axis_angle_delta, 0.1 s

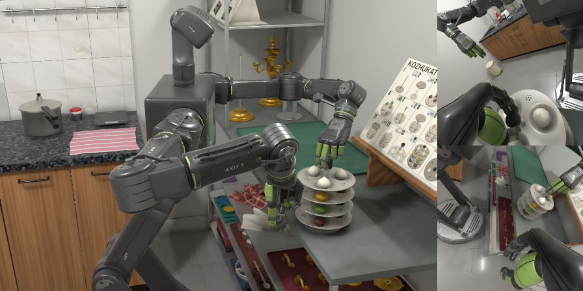R 278 -379 223, -7 -22 -97, 26 94 -23, 18, tips 15 31 124, 23 63 126, 6 63 125, -10 40 66, -21 39 60. L 442 -11 206, -3 -3 -100, 53 85 -4, 26, tips 14 -23 124, 24 -63 125, 6 -65 125, -11 -43 56, -22 -42 51. Base. Camera 238 -1361 800, -8 92 -37, 100 8 -1

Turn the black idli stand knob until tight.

right position: 0.0 0.0 0.0; gripper: 1.7; thumb: 0.0 0.1 0.0; middle: 0.0 0.0 0.0; ring: 0.0 0.0 0.0; little: 0.0 0.0 0.0
left position: 0.2 -0.1 0.0; rotation: 0.02 0.00 1.00 13.4; gripper: 3.5; thumb: 0.0 0.6 0.0; index: 0.0 -0.8 0.0; middle: 0.0 -0.7 0.0; ring: 0.0 0.0 0.0; little: 0.1 0.1 0.1
base: 0.0 0.0 0.0
